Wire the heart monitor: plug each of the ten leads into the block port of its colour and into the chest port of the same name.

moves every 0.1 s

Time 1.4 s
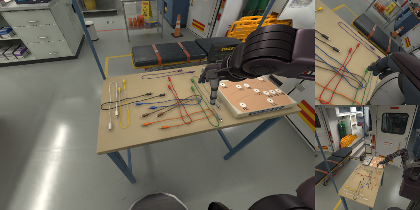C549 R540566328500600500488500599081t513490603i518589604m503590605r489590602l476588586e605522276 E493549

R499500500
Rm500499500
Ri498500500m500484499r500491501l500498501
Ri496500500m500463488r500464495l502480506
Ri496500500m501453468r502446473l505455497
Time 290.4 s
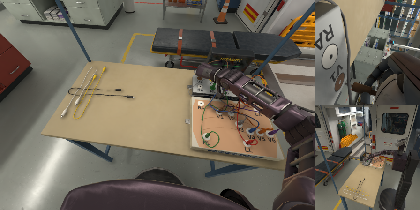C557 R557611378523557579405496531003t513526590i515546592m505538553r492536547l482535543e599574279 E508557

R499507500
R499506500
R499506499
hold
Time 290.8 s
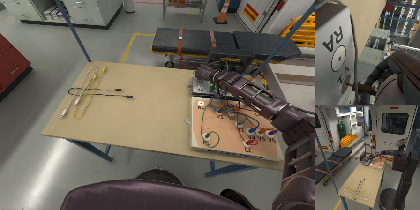C557 R557614378523557579405496531003t513527590i515546592m505538553r492536547l482535543e598575279 E508557

hold
Rt502511496i502490494
Rt503512495i503488493
Rt503514494i503487492
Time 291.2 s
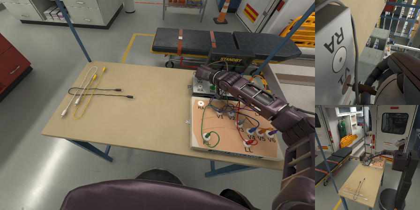C557 R558614378523557579405496531003t513527590i515546592m505538553r492536547l482535543e598575279 E508557

R499501500t504519490i504482487
R499502500499500500500t504522487i505480484
R499505500
R500508499
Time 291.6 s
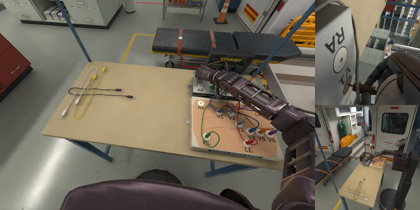C557 R557614379523557579405496531002t512528590i515546592m505538553r492536547l482535543e598575280 E508557

R500511499
R501511499
R501511499
hold
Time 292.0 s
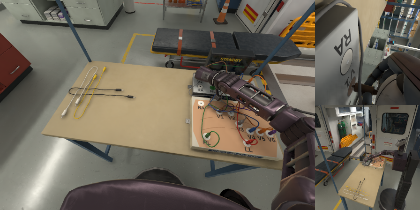C557 R558616379523557579405495531002t511528590i515547592m505538553r492536547l482535543e598576280 E508557

hold
hold
R502509499
R503509499
R503510499
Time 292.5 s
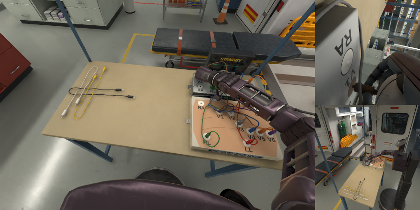C557 R558616379522557579405495531001t511528589i515547592m505538553r492536547l482535543e598576280 E508557

R503512499
R503512499
hold
hold
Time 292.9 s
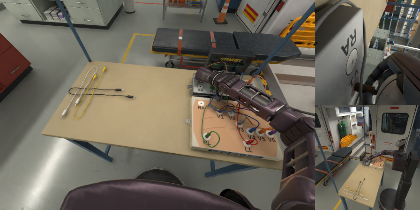C557 R558617379523557579405495531001t511529589i515547592m505538553r492536547l482535543e598576280 E508557

hold
R500503500491500502500t506520488
R499499501484500504500t505514493i503485490m500500502r500499501l500500501
R499498501480501505500t504502499i501500497m500500505r500498506l501499504
